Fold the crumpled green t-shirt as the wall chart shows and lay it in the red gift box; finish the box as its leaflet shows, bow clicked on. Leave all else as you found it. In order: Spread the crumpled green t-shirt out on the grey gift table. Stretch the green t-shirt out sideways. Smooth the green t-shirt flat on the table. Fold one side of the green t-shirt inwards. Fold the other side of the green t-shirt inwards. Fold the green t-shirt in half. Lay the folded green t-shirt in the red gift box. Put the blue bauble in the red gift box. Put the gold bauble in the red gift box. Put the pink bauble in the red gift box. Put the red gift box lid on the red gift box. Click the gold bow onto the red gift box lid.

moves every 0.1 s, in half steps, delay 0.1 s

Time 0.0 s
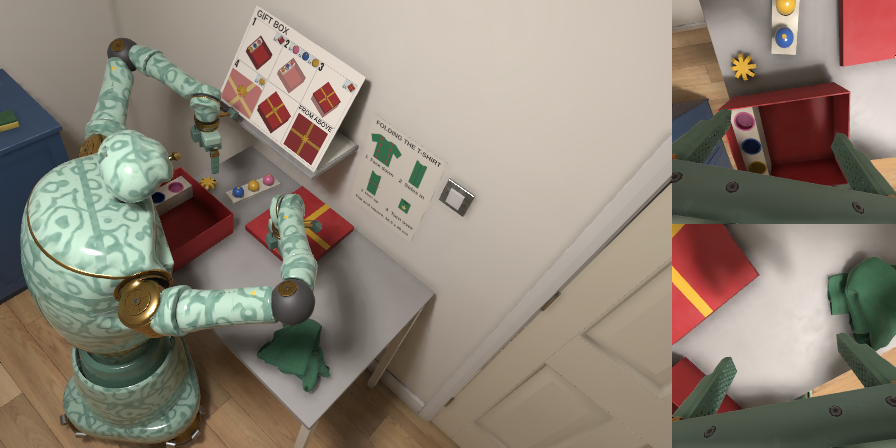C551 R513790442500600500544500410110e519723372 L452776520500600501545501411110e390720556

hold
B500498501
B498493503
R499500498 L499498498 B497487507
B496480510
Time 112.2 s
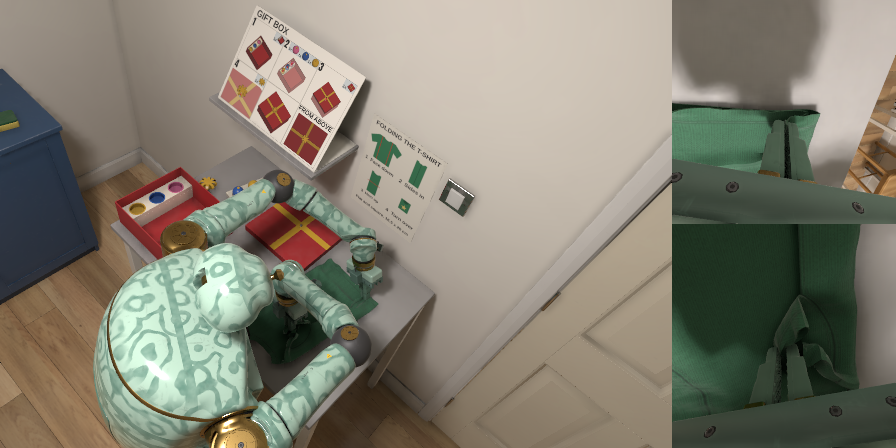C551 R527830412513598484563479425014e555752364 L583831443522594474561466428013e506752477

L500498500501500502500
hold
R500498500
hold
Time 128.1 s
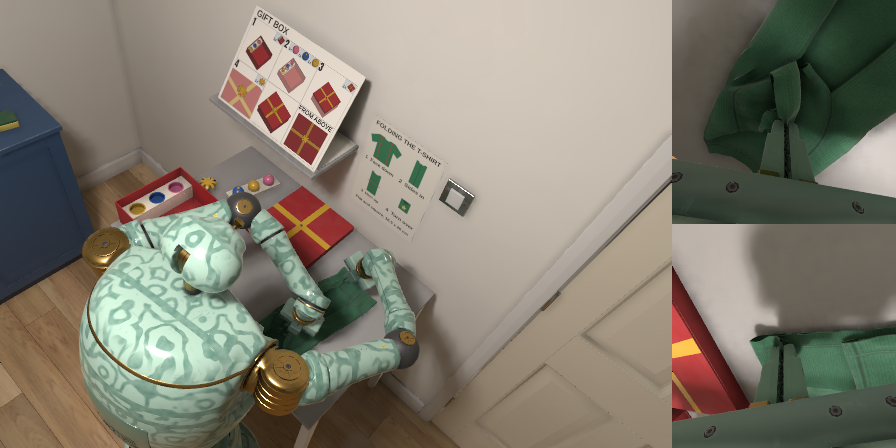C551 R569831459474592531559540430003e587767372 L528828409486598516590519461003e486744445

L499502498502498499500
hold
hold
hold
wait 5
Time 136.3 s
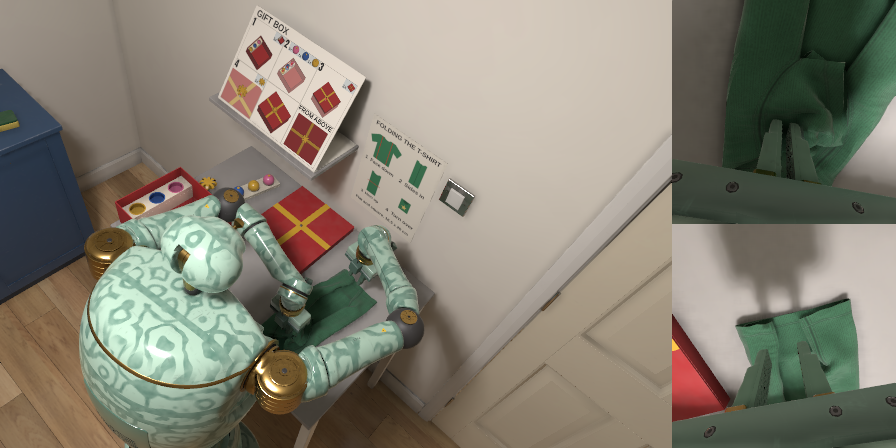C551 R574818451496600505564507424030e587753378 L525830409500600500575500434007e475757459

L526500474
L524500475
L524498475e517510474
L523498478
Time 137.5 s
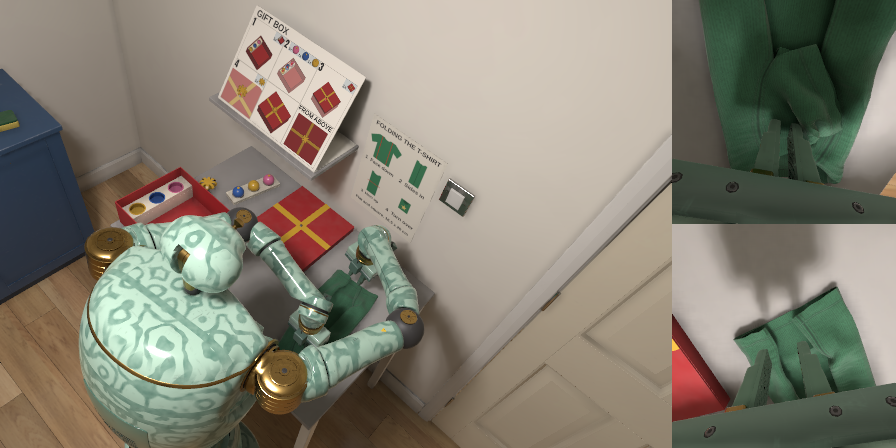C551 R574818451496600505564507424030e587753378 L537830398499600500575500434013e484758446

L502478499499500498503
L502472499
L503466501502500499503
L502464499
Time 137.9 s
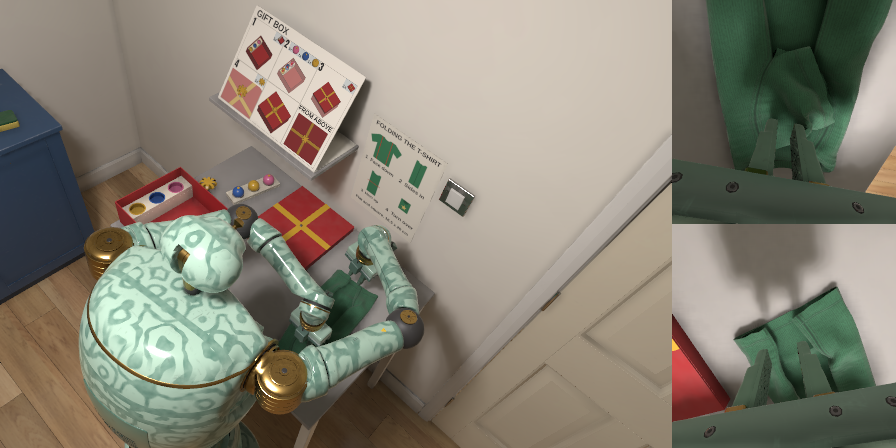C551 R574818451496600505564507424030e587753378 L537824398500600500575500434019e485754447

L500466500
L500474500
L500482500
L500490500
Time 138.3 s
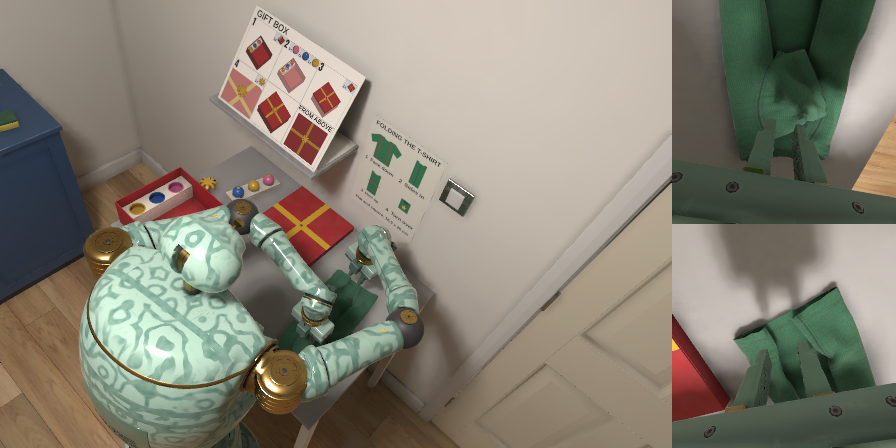C551 R574818451496600505564507424030e587753378 L538818398500600500575500434019e485751447

hold
hold
hold
B500498495
B500492481
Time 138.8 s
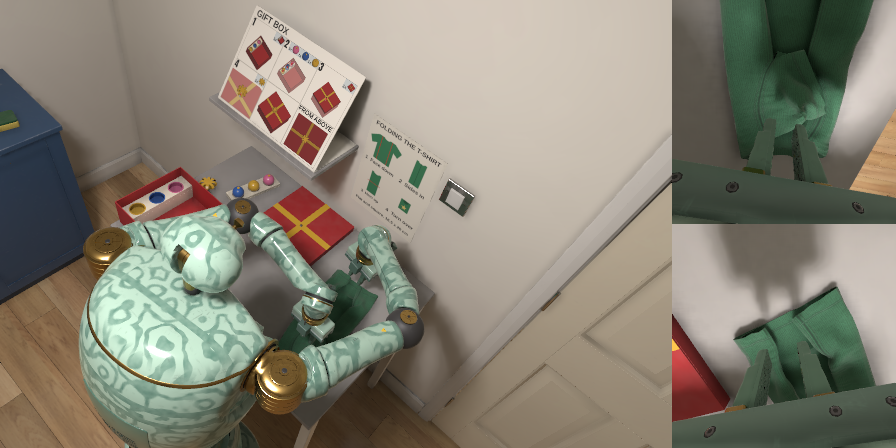C551 R574818450496600505564507424030e587753377 L538818398500600500575500434019e485750446

B499486463
B498481452
R501498497 B498481451
B499485461
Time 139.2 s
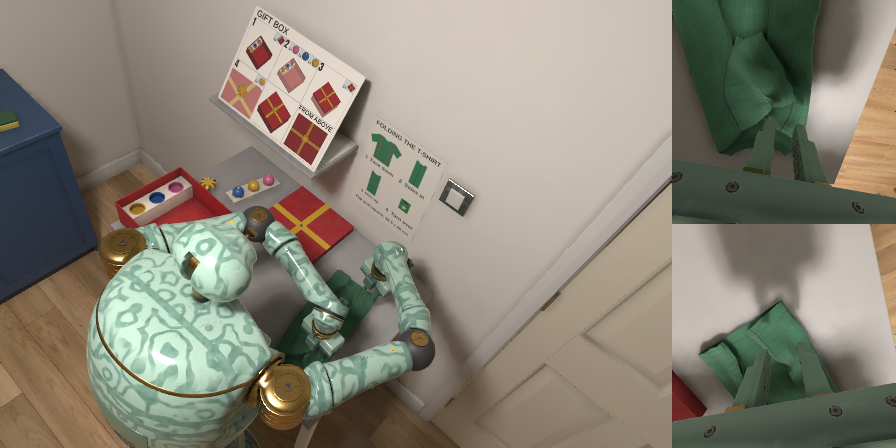C551 R590818431496600505555507417030e595753355 L548818384500600500566500425019e503750437

B500492479
hold
hold
hold
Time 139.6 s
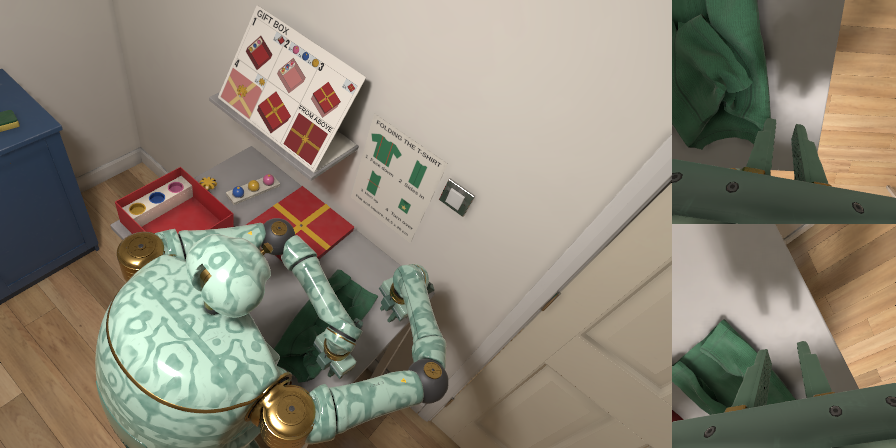C551 R596818422496600506550507414030e596753349 L552818377500600500562500422019e508750434

hold
hold
hold
hold
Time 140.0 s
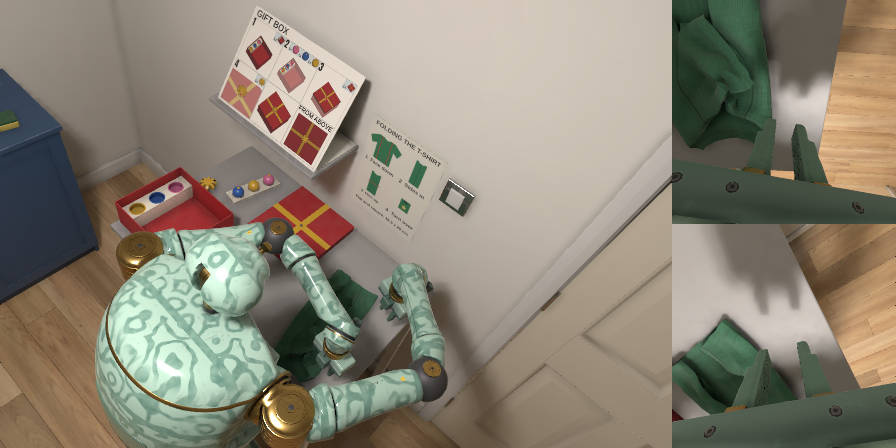C551 R596818422497600506550507414030e596753349 L552818377500600500562500422019e508750434

R500498500500498500500 L499498503500494500500
R500500500500494500500 L499498509500486500500
R500500500499490498500 L498498516500478500500
R501498502499488498500 L496498521500470500500
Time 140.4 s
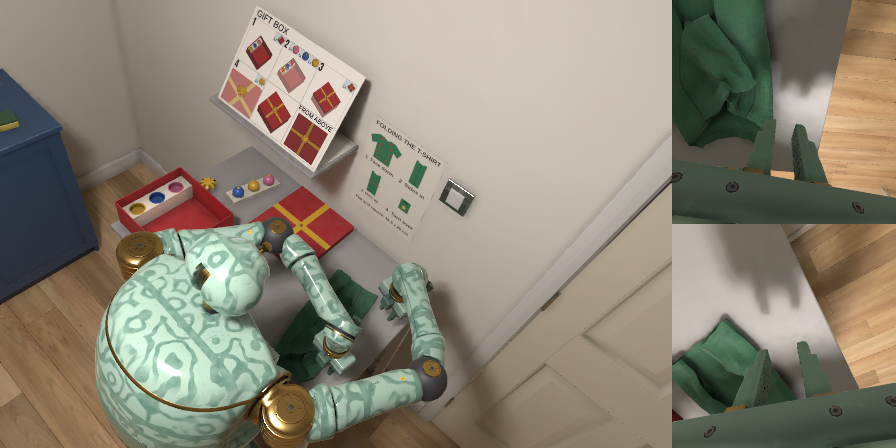C551 R596818422497600505553506415030e596753349 L552817378500600500568500426019e507751436

R501498502499486498500 L496498523500466500500
R501500502497484499500 L497496525500464500503
R501500502497484499500 L497496525500462500500
R499500503499484498500 L498498527500462500500
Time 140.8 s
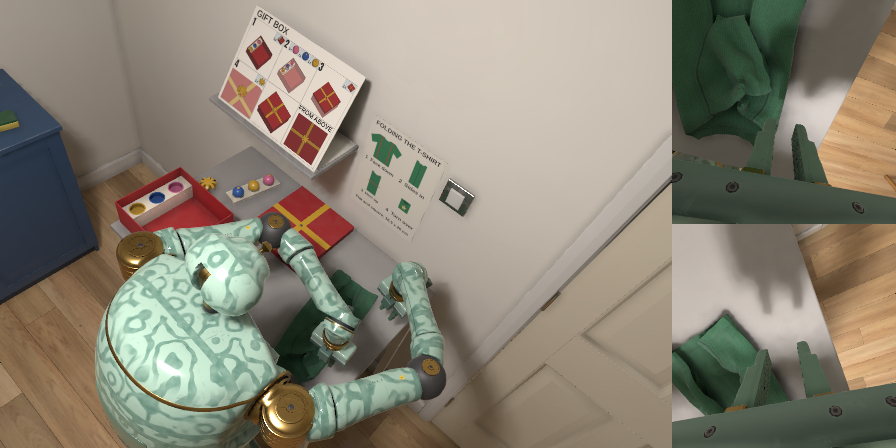C551 R597818423497600504562505422030e595753351 L551817384500600500585500447022e505751440

R501500504499484498500 L497498525500464500500
R501498504499486498500 L497496525502462499500
R501498502499486498500 L497496525502462499500e489510520
R501498502499484498500 L498498527500464500500
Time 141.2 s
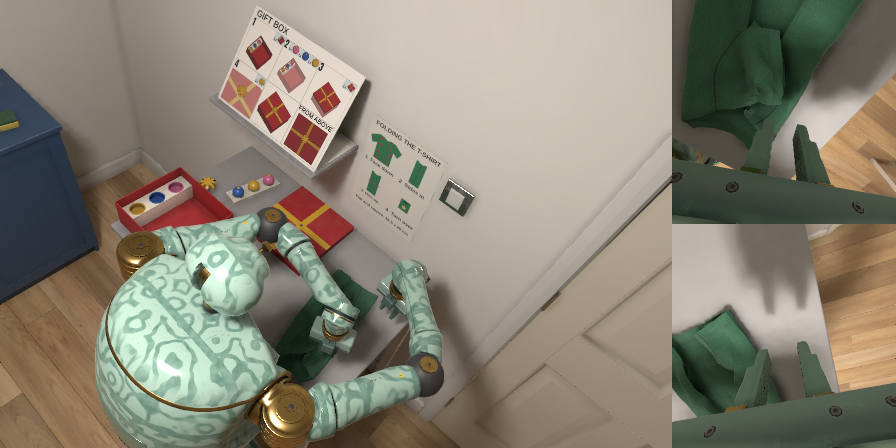C551 R597818424498600503571503430030e595754352 L551816390500600500597500474022e503753445

R500500504499484498500 L498498527500464500500
R500500504499484498500 L497498525500462500500
R501498502497484499500 L497498525500462500500
R501498502497486499500 L498498527500464500500
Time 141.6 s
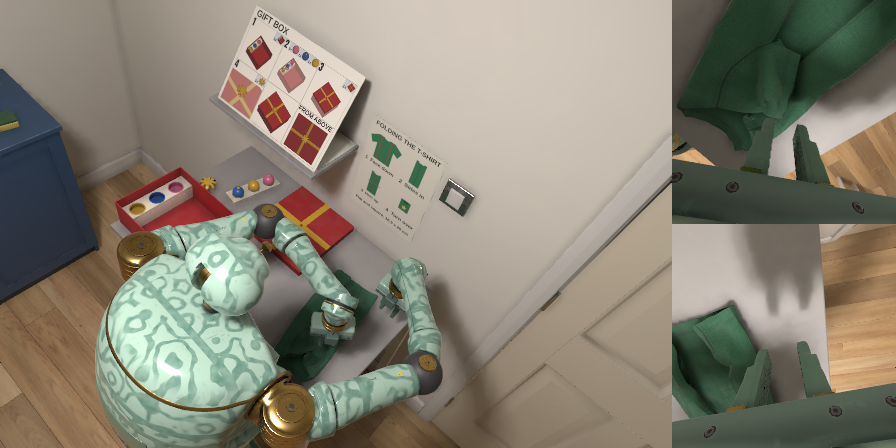C551 R597818425499600502580502439030e594755353 L550816396500600500600500503022e500754449

R500498504499486498500 L498498527500464500500
R500500504499484498503 L498498527500462500503
R499500503499484498500 L497498525501462502500
R501498502499484498500 L498500527501464502500
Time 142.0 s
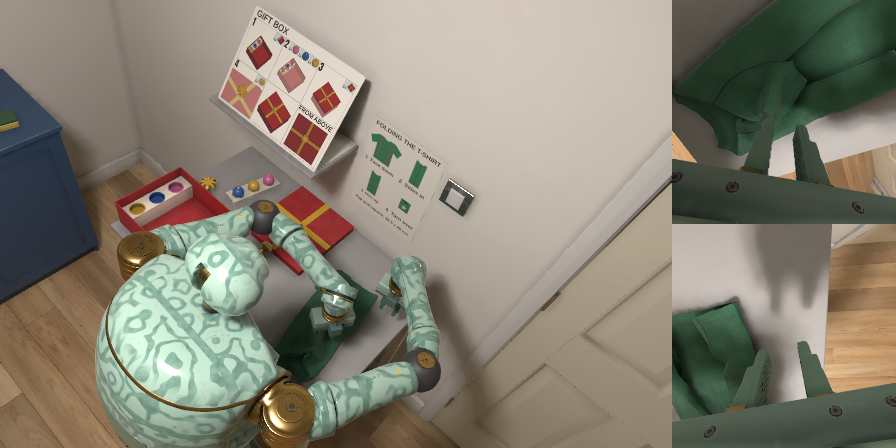C551 R597818425500600500586500449033e594755355 L550816402500600500595500532025e497755453

R501498502500482500500 L498500527502464499500e486514514
R500500504500482500500 L498500527502462499500
R498500505500484500500 L498498527500462500500
R500498504500484500500 L499498529500464500500
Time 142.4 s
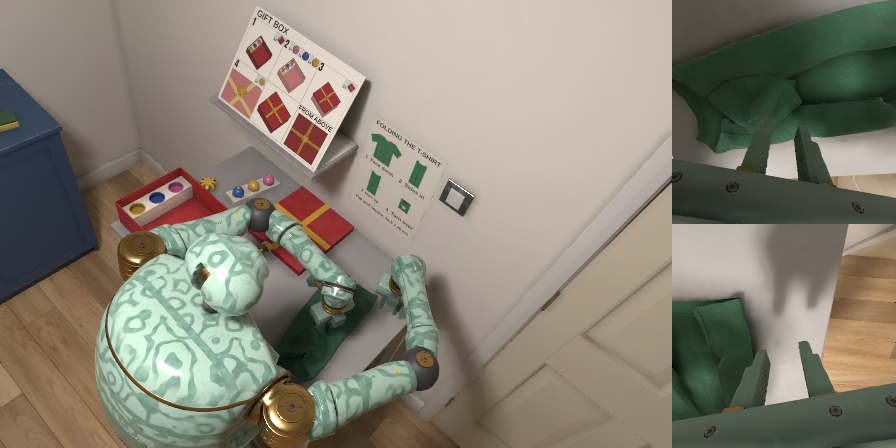C551 R598818426500600500592500461033e593756356 L550816408500600500582500558025e494758456

R500498504500482500500 L499500529500464500500
R498498505502482499500 L498500527500462500500
R498498505502484499500 L498498527502462499500
R500498504500484500500 L498498527502464499500
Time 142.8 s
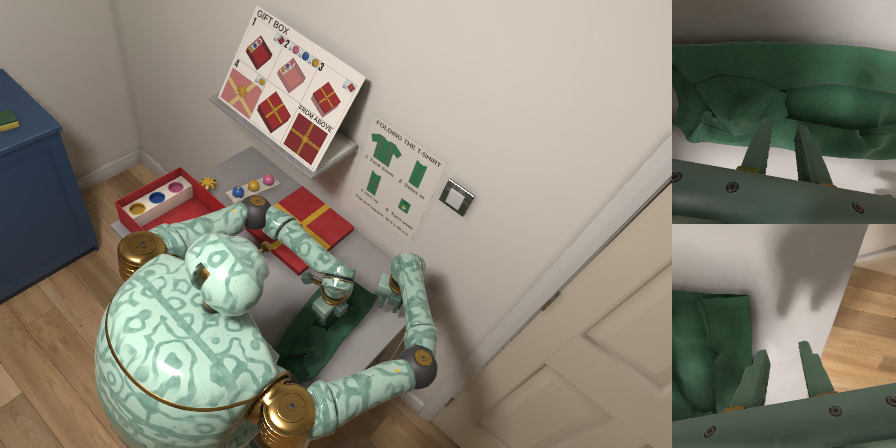C551 R598818428500600500596500474033e593757357 L550816414500600500562500579025e491759459

R500500504499482498500 L498500527500464500500
R498500505499482498500 L500500528500462500500
R498498505500484500500 L500498528500462500500
R498498505500484500500 L500498526500464500503
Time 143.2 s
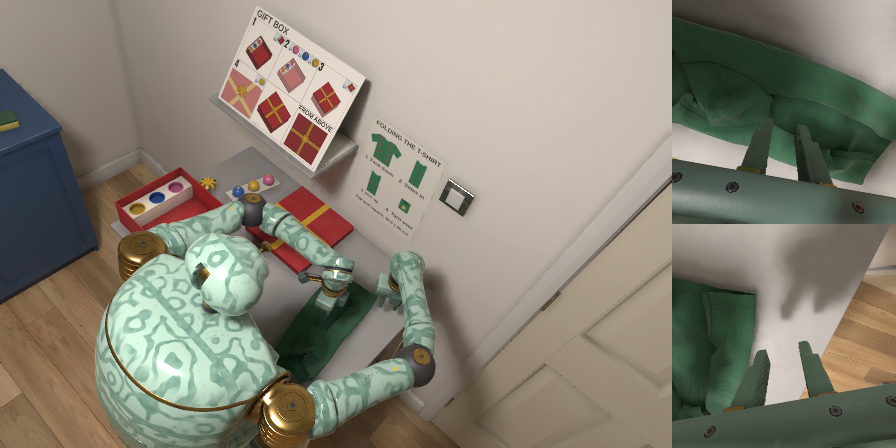C551 R598818429500600500599500487033e592757358 L550816421500600500536500593025e489760462

R498500505500484500500 L500498526500464500500e490514508
R498500505500484500500 L500498526500464500500
R498498505500482500500 L502500525502464499500
R498498505500482500500 L503500523502462499500
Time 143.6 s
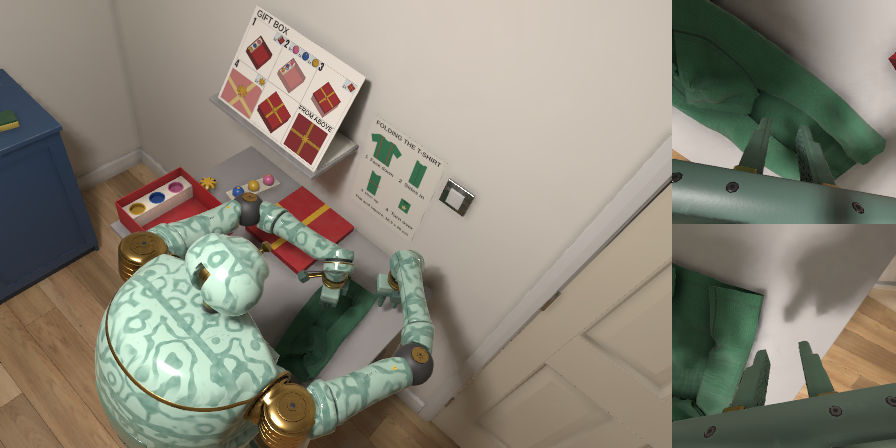C551 R597818430500600500600500500033e591758360 L550816427500600500509500600028e486763463

R498498505500484500500 L503498525500462500500
R498498505500484500500 L503498525500462500500
R498500505502482499500 L503500525500464500500
R498500505502482499503 L503500523500464500500
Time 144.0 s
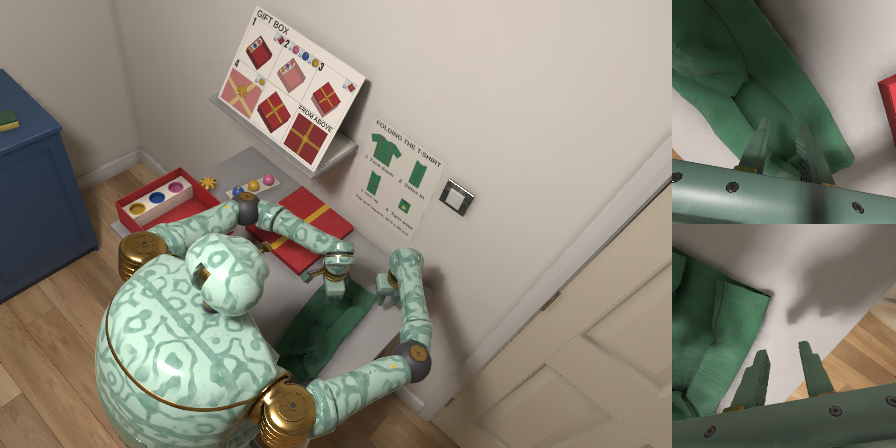C551 R597818432500600500599500513033e590759361 L551816432500600500479500598028e485764464

R499500507500484500500 L503500525500462500500
R499500507500484500500 L503500525500464500503
R498500505500482500500 L505500524500464500500
R498500505500482500500 L504500522502462499500
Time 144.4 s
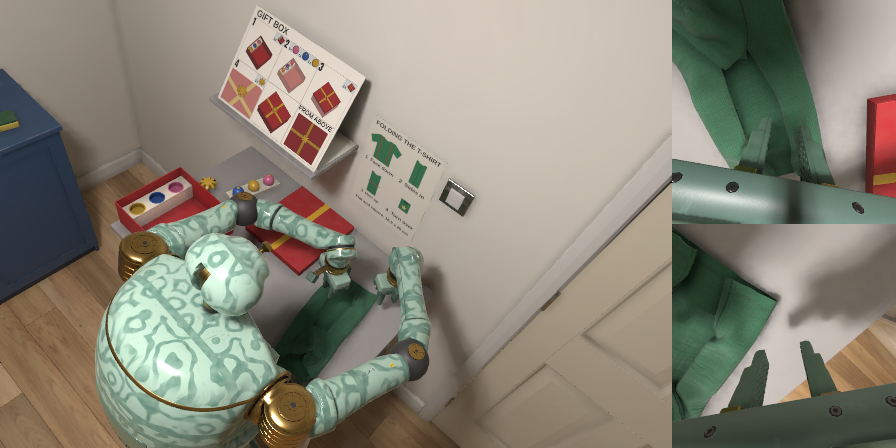C551 R597819433500600500596500526036e589760362 L552817438500600499452501588031e484765465

R497500508500484500500 L504502522502462499500e499496503
R497500508500484500500 L505502524500464500500
R496500506500484500500 L505500524500464500500
R496502506500482500500 L504502522500462500500
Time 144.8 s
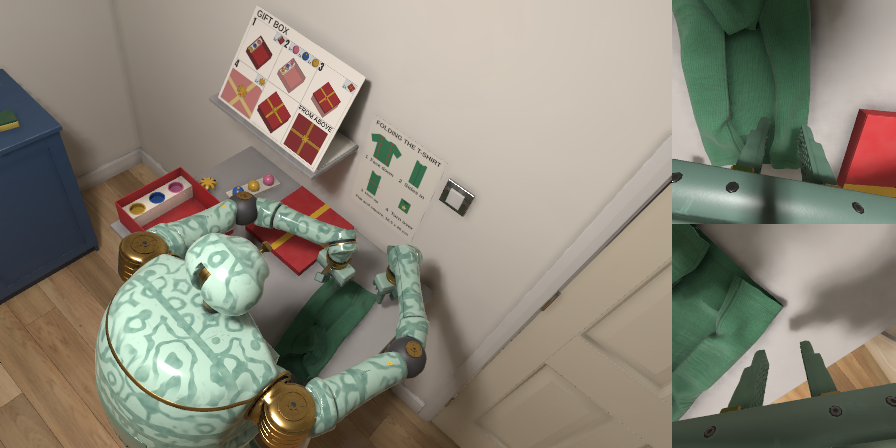C551 R596819435500600500592500539036e588761364 L553817443500600500429500570031e484765465

R497502508502482499500 L506502519500462500500e502496499
R497500508502484499500 L506500519500462500500e502492499
R496500506500484500500 L506500519500464500500
R494502507499484498500 L507502519500464500503
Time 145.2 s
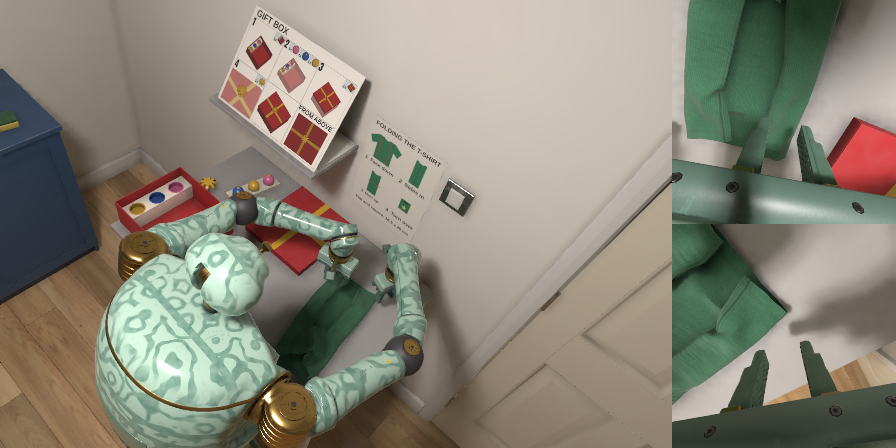C551 R596819437500600500586500551036e587761366 L555818448500600500412500547031e484765465

R494502507499484498500 L507502517500462500500
R493500505500484500500 L507502517502462499500
R493500505500488500500 L506502515502464499500
R494502507500490500500 L506502515500464500500e506494498
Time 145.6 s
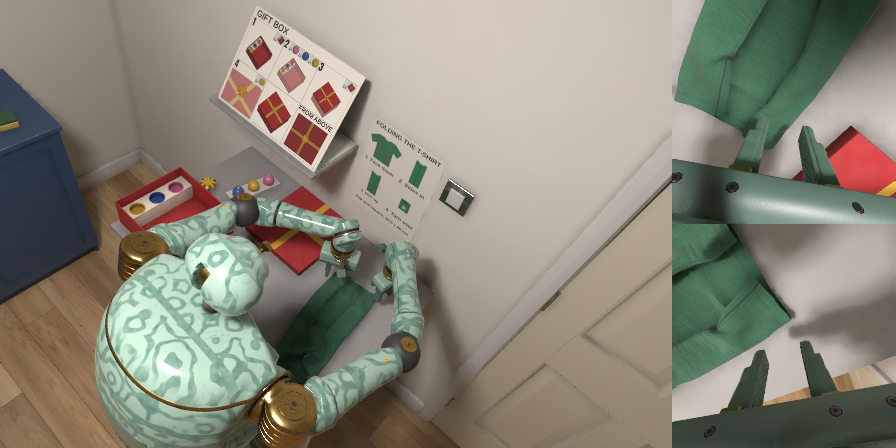C551 R595820438500600500579500561036e585762368 L556818452500600500402500519034e484766464

R492502507500490500500 L508504514500464500500e506494498
R492500507500488500500 L508504514500462500500e507500495
R492502507502488499500 L506504515500462500500e506496498
R492502507502490499500 L505502513500466500500e506492498
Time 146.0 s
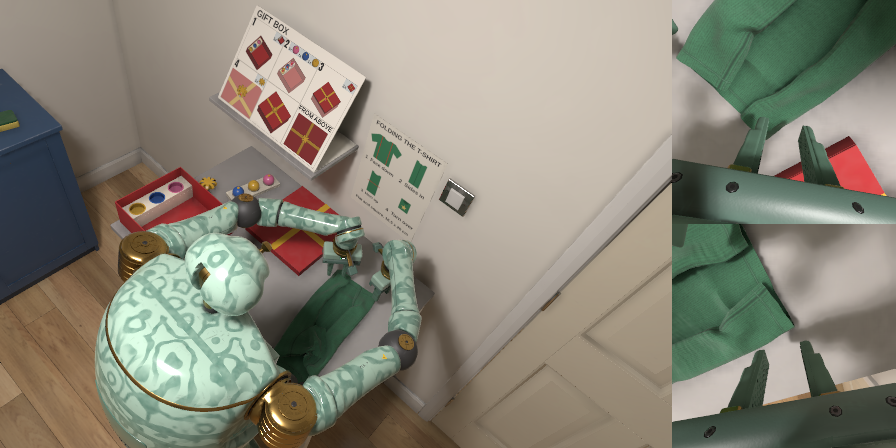C551 R593821440500600500574500568036e584763369 L558820455500600500401500490034e486765463

R495500504 L503500507500480500500
hold
L500500500
hold
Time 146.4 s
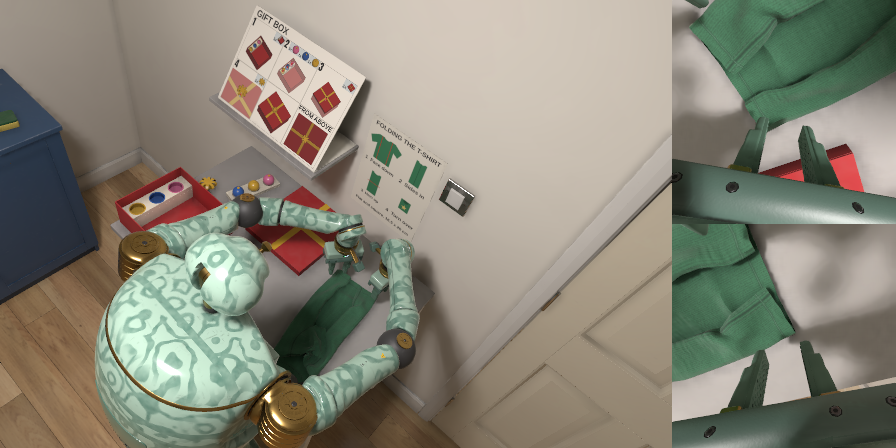C551 R593821441500600500571500570036e584763370 L559820457500600500403500478034e486764463

L500500500500498500500
R495500504500496500500 L501500504500484500500
R492502507500490500500 L504502511500470500503
R490504508500488500500 L508506514500462500500
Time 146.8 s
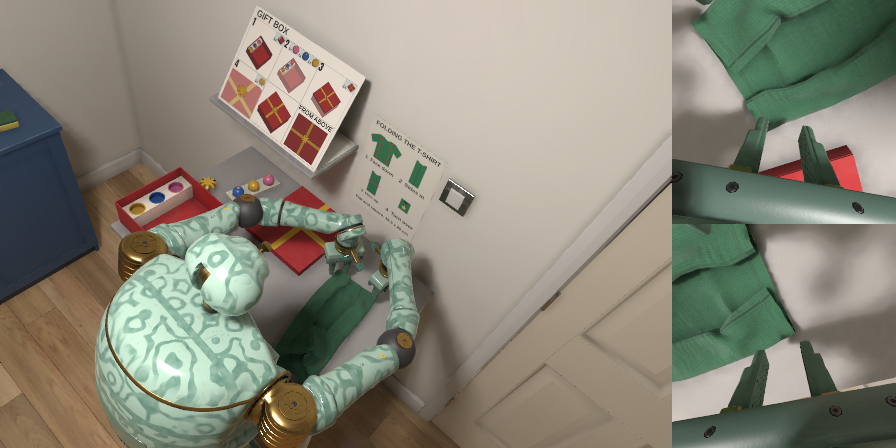C551 R592821442500600500570500572036e583763371 L559820458500600500405500469035e487765462

R490504508500490500500 L507506512502462499500
R490502508500490500500 L506506510502462499500
R489502509500490500500 L507506512500462500500
R489504509500490500500 L507506512500464500500e509492494
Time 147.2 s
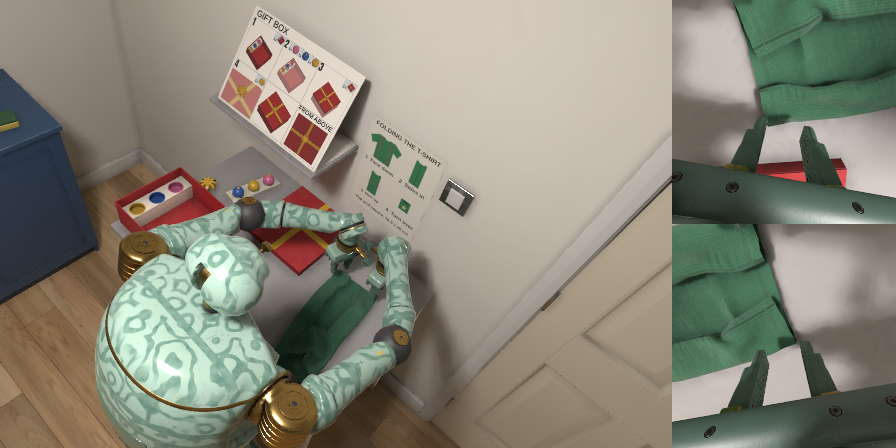C551 R590822444500600500563500577036e581764373 L561822461500600500418500443037e488766460

R489504509500490500503 L506506510500464500500e507490497
R488504507500490500500 L506504510500466500500
R490504506500490500500 L506504509500468500500
R493502505500492500500 L504504505500476500500
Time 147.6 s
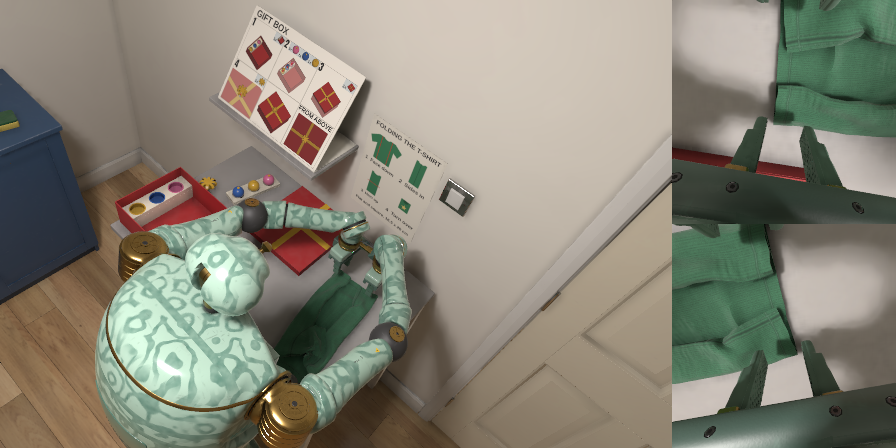C551 R588823446500600500557500582039e579765375 L563824463500600500437500423037e490765459

R495500504 L503502503500484500500
R496498501502498499500
L500500500502498499500
R500498500500500500500
